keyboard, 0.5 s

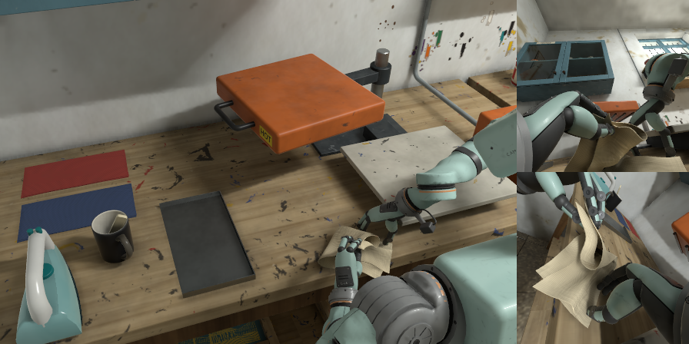R 267 818 798, 0 100 0, -94 0 33, 30, tips 13 18 104, 18 61 105, 4 61 105. L 203 757 721, 40 21 89, 36 86 -36, 0, tips 13 -32 105, 18 -44 106, 3 -44 106. Camera 832, -1 61 79, 100 1 0

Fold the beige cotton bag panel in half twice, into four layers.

R> d1 f2 x1 L> f1
